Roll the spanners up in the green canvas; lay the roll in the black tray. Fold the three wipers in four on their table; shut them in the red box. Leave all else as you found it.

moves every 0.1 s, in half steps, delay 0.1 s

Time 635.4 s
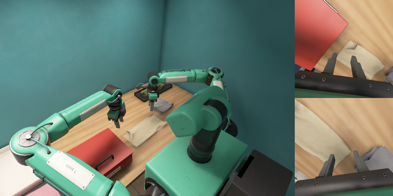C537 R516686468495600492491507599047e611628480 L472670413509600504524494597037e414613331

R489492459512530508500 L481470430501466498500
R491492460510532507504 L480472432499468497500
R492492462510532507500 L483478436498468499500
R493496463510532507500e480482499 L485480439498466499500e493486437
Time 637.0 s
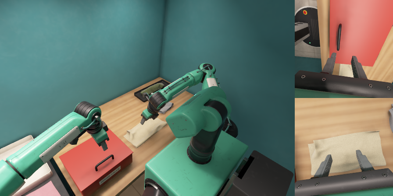C537 R509688441474593527572499569062e596623480 L460658371510599510432499574040e409610283

L503500499500498500500
hold
hold
hold
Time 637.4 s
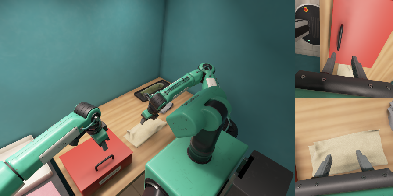C537 R509688441474593527572500569062e596623480 L460659370510599510431499573040e409610283

hold
L502498501
R503500499 L504498502
hold
L503498499
R503498499
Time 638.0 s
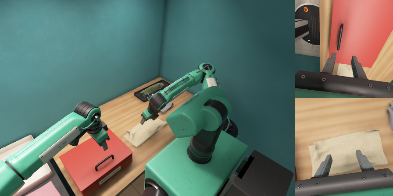C537 R509688441474593527572500569062e597623481 L460659371510599510431499573040e409609284

hold
R503502499
R500510500502500501500
R500522500
R500530500502498501500e492514503
R500536500502498501500e492514503
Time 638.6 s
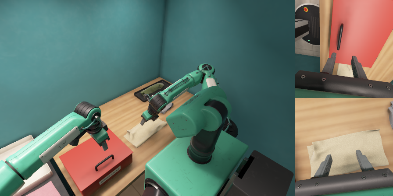C537 R509691441474592528572500569062e596625481 L460658371510599510431499573040e409609284

R501538498503498504500
R501538498503498504500
R500536500
R500534500
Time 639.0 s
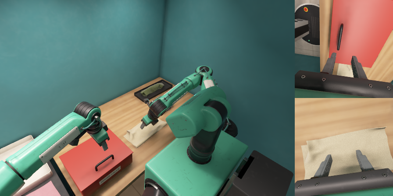C537 R509700441472592529571500570062e594630482 L460658371510599510431499573040e409610284

R501530498
R501524498
R503518499502498501500
R503510499
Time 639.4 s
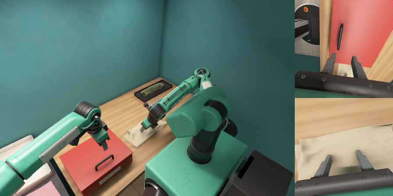C537 R508706441472592529571500570062e593633482 L460659371510599510431499573040e409610284

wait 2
R503502499500500500494
hold
R503500499
hold
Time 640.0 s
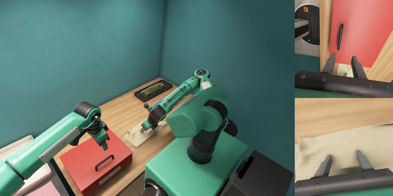C537 R509707441471591529571500571062e594634482 L460659371510599510431499573040e409610284

hold
R501500498500500500497
hold
hold
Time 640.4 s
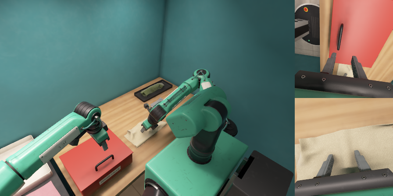C537 R508707441471591529571500571054e594634482 L460658371510599510431499573040e409610284

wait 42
R502500501498502499494
hold
R500502500500500500495
hold
hold
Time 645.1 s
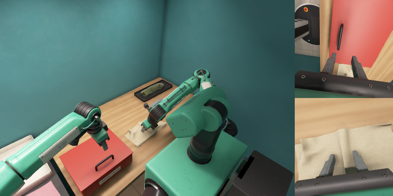C537 R508707441471591529571500570046e594634482 L460658371510599510431499573040e409610284

R503502499500500500494
R503500499
R503500499500500500497
hold
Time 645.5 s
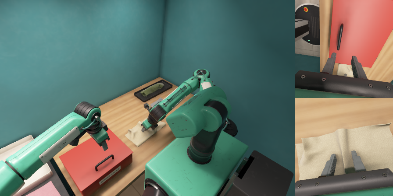C537 R508707441471591529571500571037e594634482 L460659371510599510431499573040e409610284

R501500498500500500494
Re497494501
R502502501500500500497
hold
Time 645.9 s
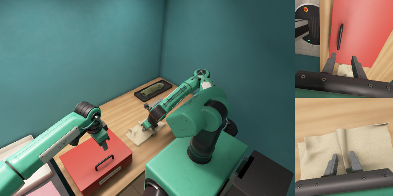C537 R508707441471591529571500571031e593633482 L460658371510599510431499573040e409609284

hold
R500502500500500500494
R503500499
R503500499500500500497
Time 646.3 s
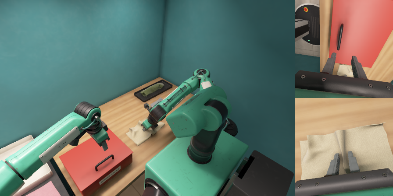C537 R508707441471591529571500571022e594633482 L460659371510599510431499573040e409609284

hold
R500500500500500500494
hold
R501502498500500500497
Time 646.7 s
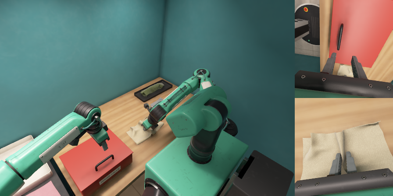C537 R508707441471591529571500571013e594633482 L460658371510599510431499573040e409609284

hold
hold
R503502499500502500497
R503500499
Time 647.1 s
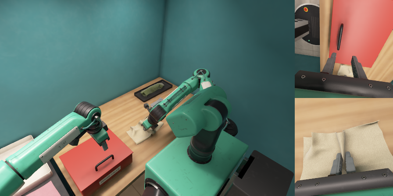C537 R508707441471591529571500571005e593633482 L460658371510599510431499573040e409609284

R503500499499500497497
hold
R500500500500500500503
hold
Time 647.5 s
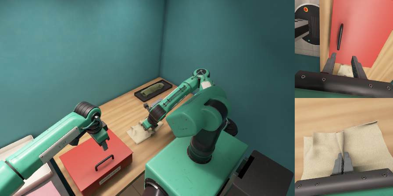C537 R509707441472591529571500571004e593633482 L460659371510599510431499573040e409609284

R503500499500500500497
hold
hold
R503502499500500500504
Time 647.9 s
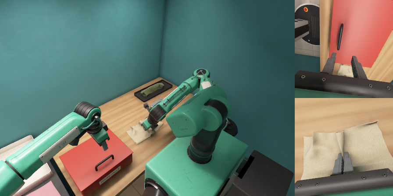C537 R508707441471591529571500571004e593633482 L460659371510599510431499573040e409609284

hold
hold
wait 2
R500492500
R500480500
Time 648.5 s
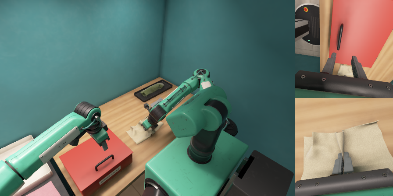C537 R509707441471591529571500571004e593633482 L460659371510599510431499573040e409609284

R500464500
R503456499
R501456498
R500462500e504476495
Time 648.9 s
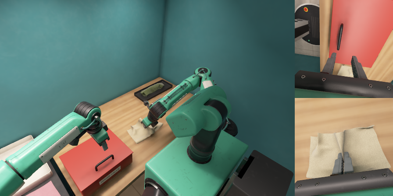C537 R508699442471591529571500571004e595629482 L460658371510599510431499573040e409609284

R500472500e504482497
R500480500e503490499
Re500496500
hold
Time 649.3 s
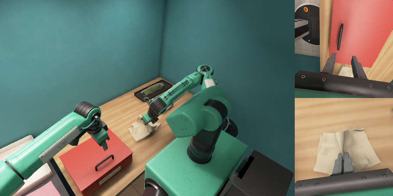C537 R508694442471591529571500571004e596626481 L460658371510599510431499573040e409609284

hold
hold
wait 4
R500486500
R495472502
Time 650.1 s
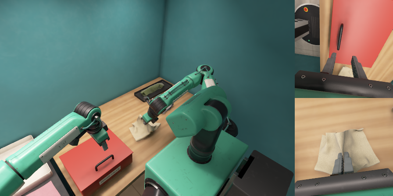C537 R508694442471591529571500571004e596626481 L460659371510599510431499573040e409609284

R489458504
R483452503500502500500
R479450501e486470493
R478452500e484470492
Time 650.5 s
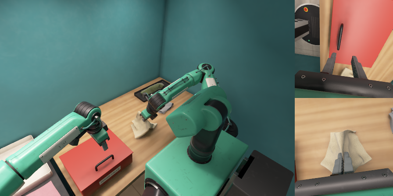C537 R505685443472591529571500570004e594621480 L460658371510599510431499573040e409609284

R477454497e481474493
R473456496
R468460493500502500500
R465464490
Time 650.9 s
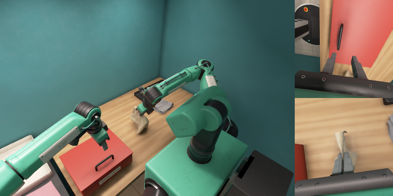C537 R499676443472591529572500570004e589615478 L460658371510599510431499573040e409609284

R464466487
R467472486
R474480489501502503500
R484486492
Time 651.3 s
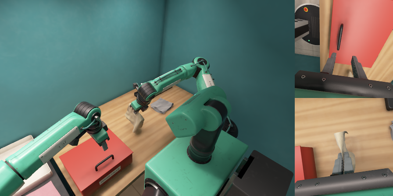C537 R491670440472591530572500569004e582612477 L460659371510599510431499573040e409609284

R494492495
hold
hold
R502500501
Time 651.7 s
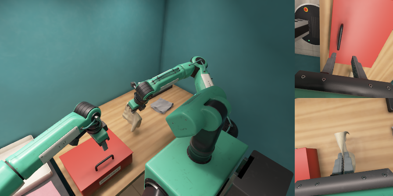C537 R490668440472591530573500569004e580611476 L460659371510599510431499573040e409609284

hold
hold
hold
hold
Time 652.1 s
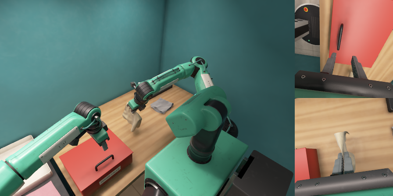C537 R490669440472591530573500569004e580611476 L460659371510599510431499573040e409609284

hold
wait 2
R505502504496500498500
R509508509492500498500
R514514516487500500500
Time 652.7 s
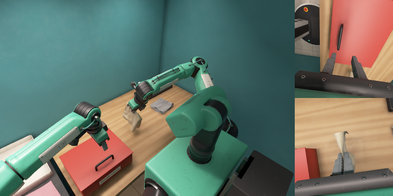C537 R490669441473592527573501569004e582613477 L460659371510599510431499573040e409609284

R519520520485498499500
R522522524483498498500e544526510
R521524521482500500500
R523524522485500504500
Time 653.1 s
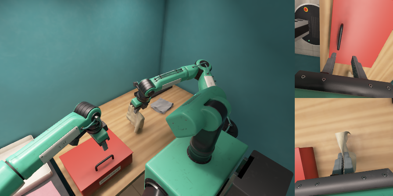C537 R494675445473595515572510568004e591619479 L460659371510599510431499573040e409610284

R523526525488500505500
R525528526488500507500
R525528526488500507500
R525528526489500508500
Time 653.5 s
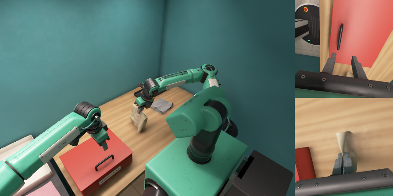C537 R499681451468595506572520567004e603626481 L460658371510599510431499573040e409610284

R525528526491498509500
R526528524491498509500
R526528524491500509500
R524526523491500509500
